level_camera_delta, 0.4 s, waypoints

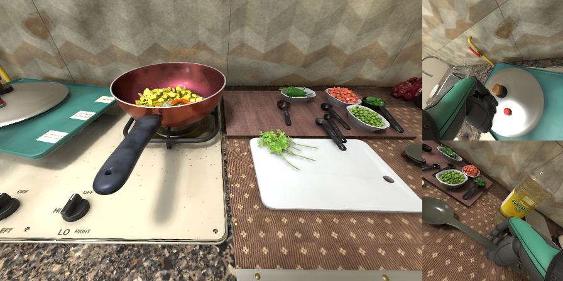R 660 270 274, -12 99 0, -1 0 100, 17, tips 16 29 125, 21 60 126, 4 61 125, -12 59 122, -27 57 109. L -517 106 399, 0 100 -2, 70 -2 -71, 0, tips 21 -44 81, 18 -48 124, 6 -44 74, -10 -40 66, -22 -38 60. Base. Head 0 24. Camera 303, 0 65 76, 100 0 0

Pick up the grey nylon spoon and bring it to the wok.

R500453499500500500485t500513497i499493498m500499500r500497500l500500500 L500500500t500499500i499500499m500500500r500500500l500500500 B500500500
